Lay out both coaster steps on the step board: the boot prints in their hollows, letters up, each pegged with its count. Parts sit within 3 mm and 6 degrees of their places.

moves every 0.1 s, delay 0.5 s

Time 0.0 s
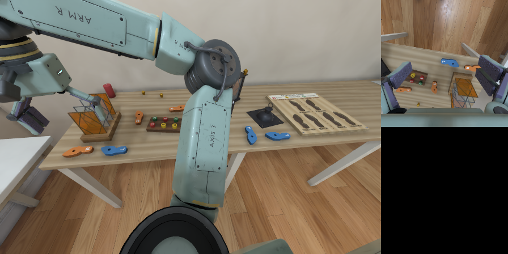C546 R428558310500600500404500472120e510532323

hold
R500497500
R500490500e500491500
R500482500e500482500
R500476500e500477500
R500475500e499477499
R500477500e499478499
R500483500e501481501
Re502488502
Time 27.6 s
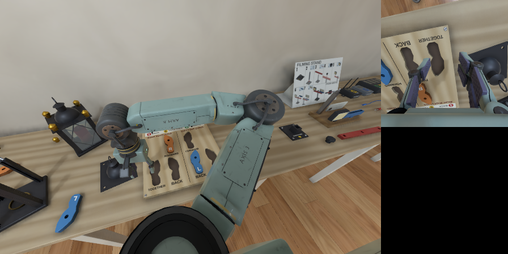C546 R448618306501600500400501491056e532555327

R438519471500502501500
R445517476
R455515480
R465512486
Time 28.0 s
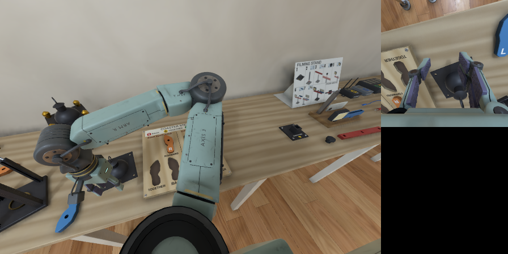C546 R423624292501600500400501495056e497552334

R476509491
R485505496
hold
hold
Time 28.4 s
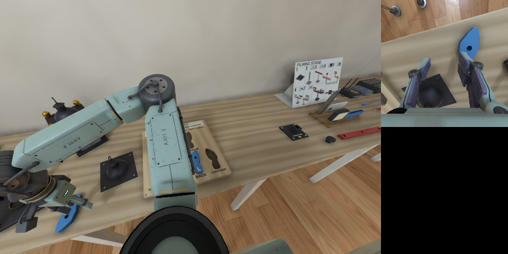C546 R399631281501600501400501497056e469555331

hold
hold
R499506500
R499511500
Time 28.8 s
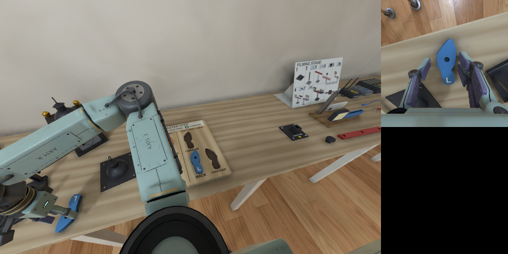C546 R390634277501600500400501497056e462557329

R499513500
R500511500499500500475
R500507500
R500503501
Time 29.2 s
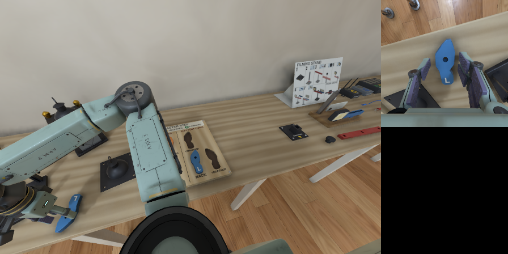C546 R390634277500600500400500497056e462557329

R500501500
hold
hold
R500495500500500500490
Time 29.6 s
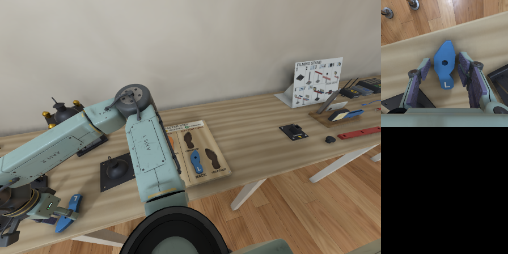C546 R390639277500600500400500497053e462560329

R502489500
R509488502501502500500
R519490505501505500500
R532488509500514500500
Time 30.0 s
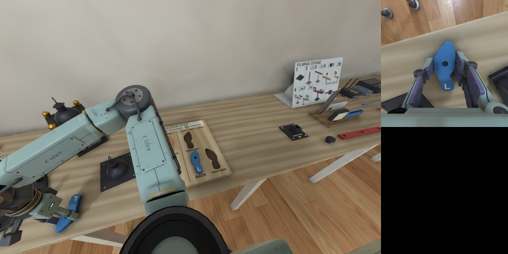C546 R390639277500600500400500497042e462560329

R542485513499522500500
R546484516500527500500e552496510
R546485517500530499500e554501509
R546485520499534499500
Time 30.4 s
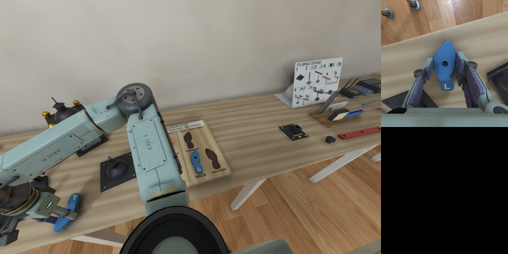C546 R393635278500600500400500499042e466557330

R548484524499537499500e564502501
R549483528500540499500e567505497
R546485531500541499500e564499489
R540488534500541499500
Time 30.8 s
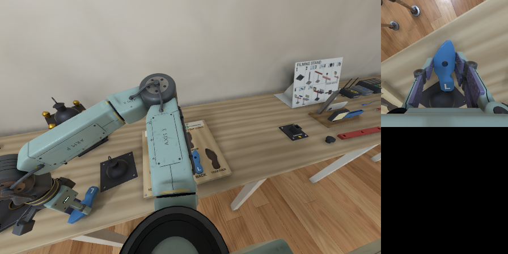C546 R410629283499600500405499531042e487554334

R538489536500541499500
R535491540500541499500
R531492541500540499500e541509484
R528495543500540499500e535514487
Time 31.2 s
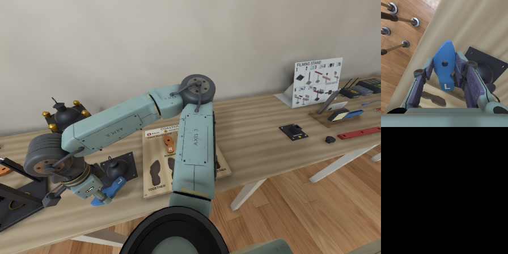C546 R427624292499600500429499570042e507555334

R527497544500540500500
R527500546500540499500
R528501547500541499500
R529505547500540499500
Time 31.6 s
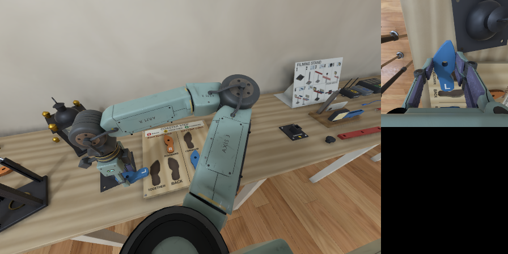C546 R444618309500600500487500599042e535552324

R531507548501540500500
R531509545501537500500
R532510543501534500500
R531512539501530499500
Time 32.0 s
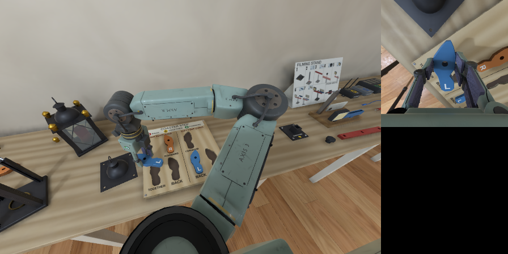C546 R454617325500600499537501593042e545554319

R530513537501526499500
R528513533500521500500
R526512529500515500500
R520509521501508500500
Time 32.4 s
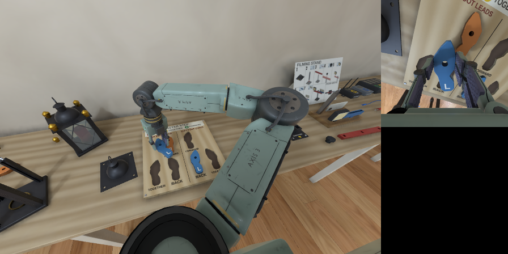C546 R468621347500600499585501553042e553553313

R512506513
R506503507
hold
hold
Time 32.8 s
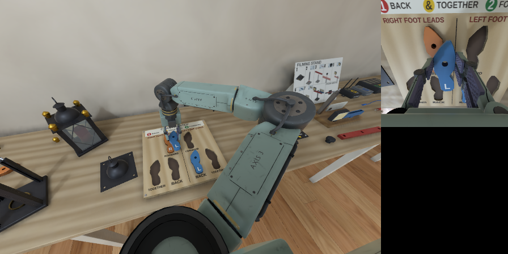C546 R481626362500600499598501520042e555556311

hold
hold
R510501503
R520502505
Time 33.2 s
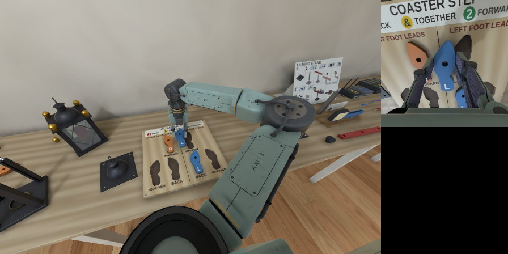C546 R485628367500600500599500516042e556557311

R526507507
R522511506
R514514504
R506513502
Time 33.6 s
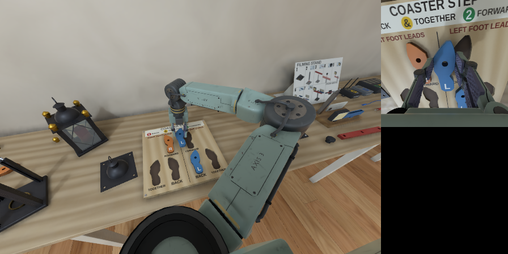C546 R485628367500600500599500516042e556557311

R501512500
R500511500
hold
R500502500
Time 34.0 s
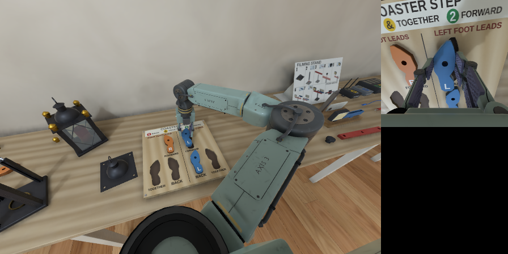C546 R495631370499600500599500516042e560559308

hold
hold
R500502500500500500510
R500502500499500500509
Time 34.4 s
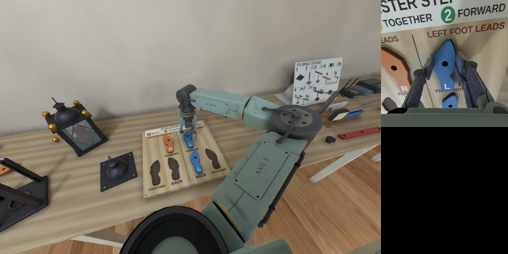C546 R496636370500600500599500516042e560561308

hold
hold
R500496500
R500491500
R497487497
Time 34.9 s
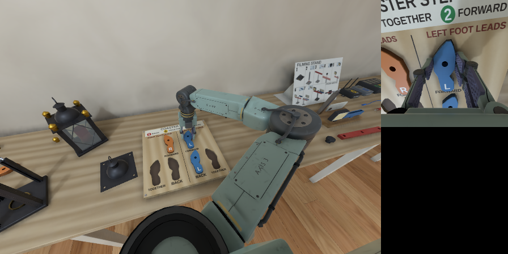C546 R496637370500600500599500516049e560561308

R491486492
R482484483500499500505
R473479474500496500500
R464476464500492500500
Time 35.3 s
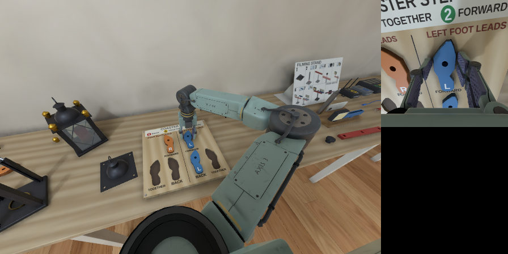C546 R496635370500600500599500516051e560561308

R459474458500488500500
R457476454500484500500e490493507
R457479452499482500500e490508514
R457484448499480500500e485508518
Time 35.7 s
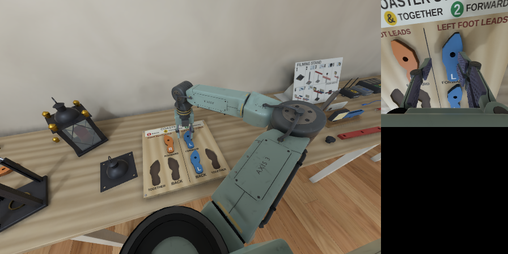C546 R490629365500600500598500517054e560558308

R458489446499479500500
R460495444499479501500
R460499443499478501500
R461503443499478500500
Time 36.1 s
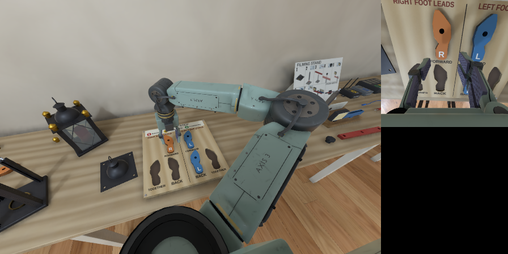C546 R472618344500600501592499539056e555553310

R461506443499478500500
R461507444499478501500e448510531
R460508445499478501500e439517533
R458509445499478501500e429510527
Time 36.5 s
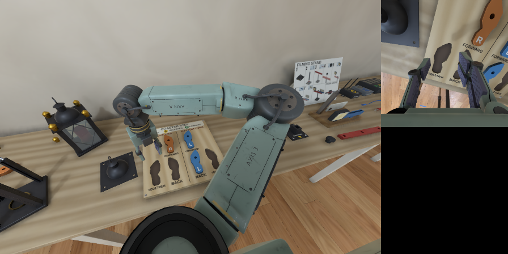C546 R455615321500600501576499565056e545551318

R457509444499479500500e422499517
R456507446499481500500e419495508
R454507447499482501500e418496501
R454506449500484501500e419496493
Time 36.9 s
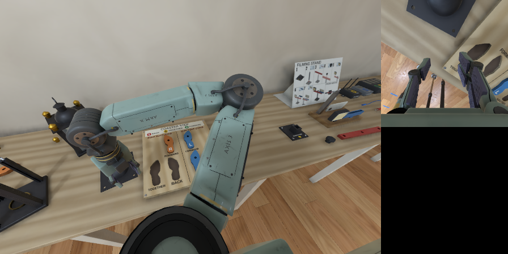C546 R439618298500600501553499585056e523553329

R457505453500488501500e426499487
R461504459499492501500e437508486
R466503466e447517487
R474502476e462517490
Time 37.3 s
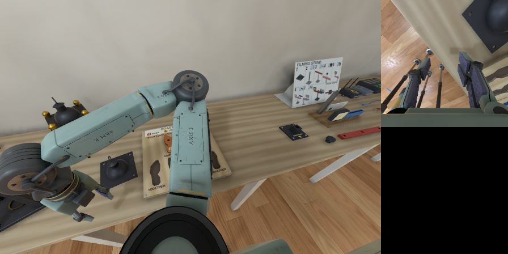C546 R421621275501600500526500596056e489551333

R482501483
R490501491
R496501497500500500500
hold
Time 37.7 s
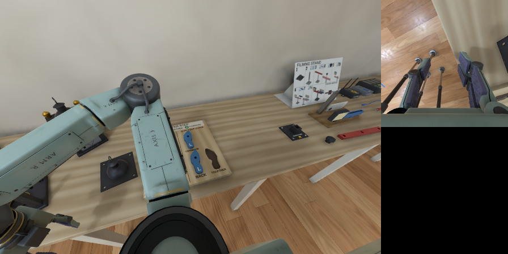C546 R405623258500600500514500599056e462554327

R500500500
hold
B500501500
B500503500
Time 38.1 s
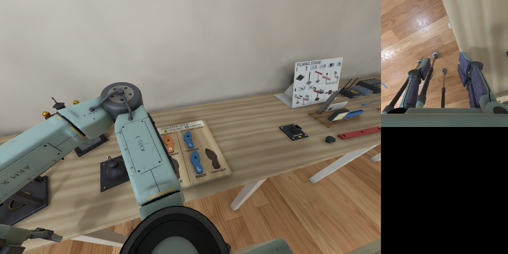C546 R400623253500600500514500599056e455556325

B500506500
B501509500
B501512500
B501515500
B501518500
B501521500
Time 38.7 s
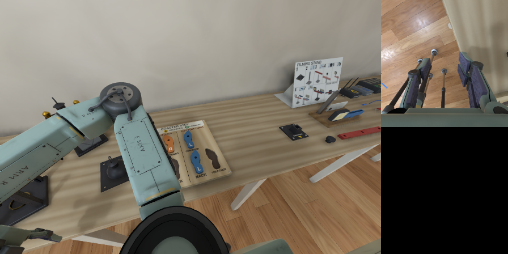C546 R400623253500600500514500599056e454556325

B502525500
B502527500
B502529500
B502531500
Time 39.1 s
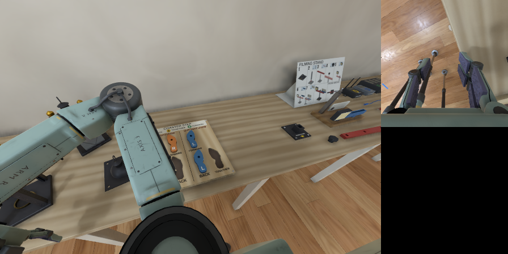C546 R400623253500600500514500599056e454556325

B502534500
B502536501
B502538501
B502539500
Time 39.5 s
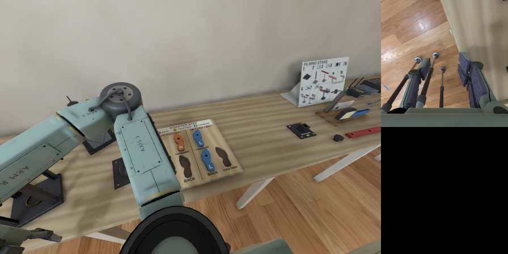C546 R400623253500600500514500599056e453556324

B503542500
B503544500
B503545500
B502545500
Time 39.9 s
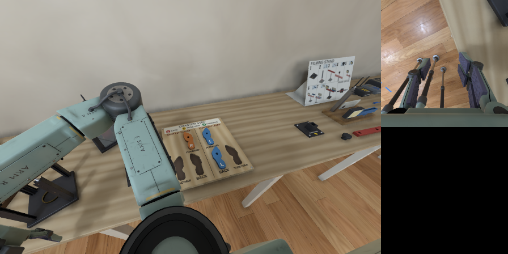C546 R400623253500600500514500599056e453556324

B503545500
B503547500
B503547500
B503548500
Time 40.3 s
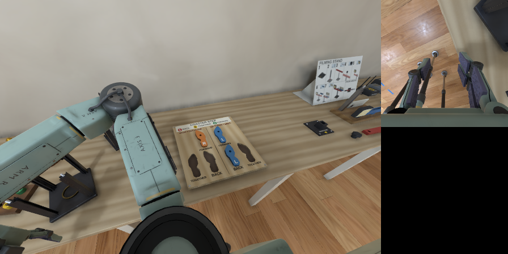C546 R400623253500600500514500599056e452556324

B503548500
B503548501
B503546501
B503546500
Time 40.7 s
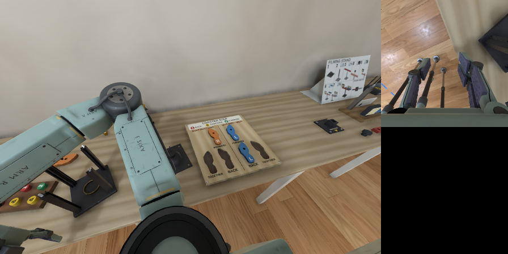C546 R400623253500600500514500599056e452556324

B503545500
B502545500
B502543500
B502543500
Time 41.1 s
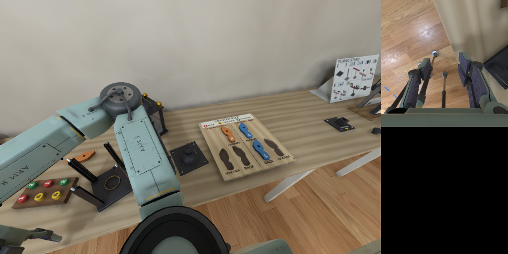C546 R400623253500600500514500599056e452556324

B503540500
B503538500
B502536500
B502534500
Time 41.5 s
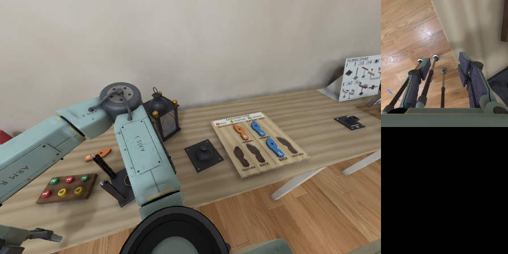C546 R400623253500600500514500599056e455556325

B502532501
B502530501
B502527500
B501524500
